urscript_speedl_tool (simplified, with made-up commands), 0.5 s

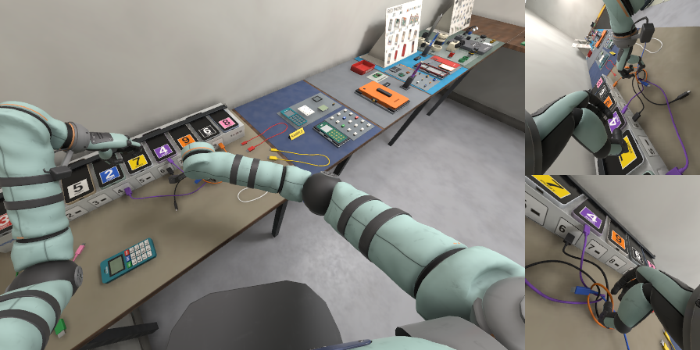R -172 517 370, 0 100 0, -23 0 97, 8, tips 15 25 90, 15 54 92, 5 36 62. L -357 405 333, -12 98 13, -74 0 -67, 12, tips 14 -22 90, 14 -57 92, 5 -36 62. Base. Head -9 46. Camera 1330, 2 82 58, 100 -2 0

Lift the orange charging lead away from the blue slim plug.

right: speedl(in_tool([0.001, -0.001, 0.003, 0.00, 0.00, 0.00]), a=5)
right: rq_move(254)
right: set_thumb([0.000, 0.009, -0.001])
right: set_index([0.000, -0.010, 0.000])
right: set_middle([0.000, 0.000, 0.000])
left: speedl(in_tool([0.000, 0.000, 0.000, 0.00, 0.00, 0.00]), a=5)
left: rq_move(218)
left: set_thumb([0.000, 0.000, 0.000])
left: set_index([0.000, 0.000, 0.000])
left: set_middle([0.000, 0.000, 0.000])
set_base([0.000, 0.000, 0.000])
set_head([0.00, 0.00])
